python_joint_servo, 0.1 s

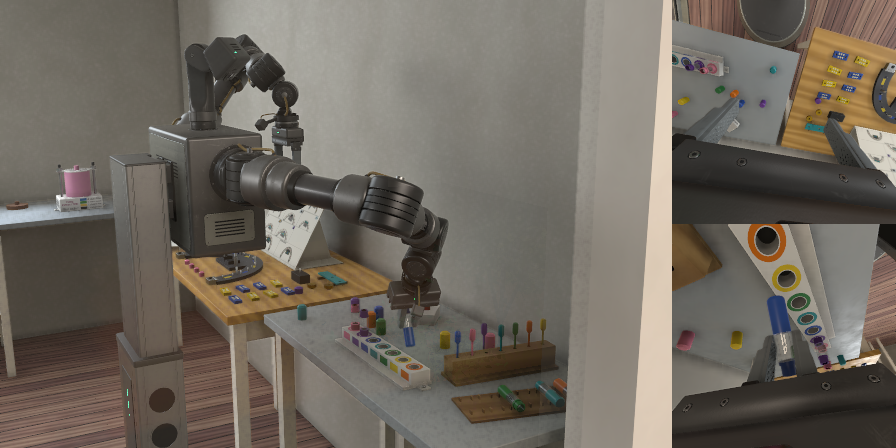R joints 88 73 -113 119 -42 4 56, 414 -337 120, 13 49 -86, -97 25 -1, 22. L joints 137 28 -94 137 -69 41 -154, 331 159 421, 0 0 -100, 0 100 0, 110. Torso joints 843. Base. Camera -492 -1811 734, 43 88 -21, 90 -44 -2
right.servo_j([1.536, 1.268, -1.979, 2.072, -0.732, 0.071, 0.984])
right.gripper.move(0.022)
left.servo_j([2.390, 0.489, -1.637, 2.397, -1.200, 0.715, -2.688])
left.gripper.move(0.110)
torso.move(0.843)
base.move(0.000, 0.000, 0.000)

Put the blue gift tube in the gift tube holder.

right.servo_j([1.434, 1.281, -1.976, 2.118, -0.516, 0.096, 0.964])
right.gripper.move(0.020)
left.servo_j([2.392, 0.489, -1.636, 2.396, -1.201, 0.717, -2.690])
